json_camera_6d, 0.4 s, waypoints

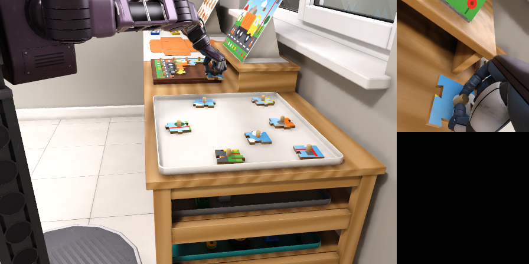R 61 -206 1261, -3 90 43, 99 8 -10, 2, tips 15 27 90, 15 48 92, 6 37 54, -8 35 48, -18 35 43. Base. Camera 1161, 2 -90 -43
{"arm": {"position": [0.061, -0.206, 1.261], "rotation": [0.131, -0.418, 0.899, 0.991, 0.085, -0.105], "gripper": 0.002, "thumb": [0.015, 0.027, 0.090], "index": [0.015, 0.048, 0.092], "middle": [0.006, 0.037, 0.054], "ring": [-0.008, 0.035, 0.048], "little": [-0.018, 0.035, 0.043]}, "base": [0.000, 0.000, 0.000]}

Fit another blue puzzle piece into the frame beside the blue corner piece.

{"arm": {"position": [0.061, -0.206, 1.262], "rotation": [0.131, -0.416, 0.900, 0.991, 0.085, -0.105], "gripper": 0.000, "thumb": [0.015, 0.030, 0.088], "index": [0.016, 0.044, 0.089], "middle": [0.006, 0.037, 0.054], "ring": [-0.008, 0.035, 0.049], "little": [-0.018, 0.035, 0.043]}, "base": [0.061, 0.090, -0.001]}
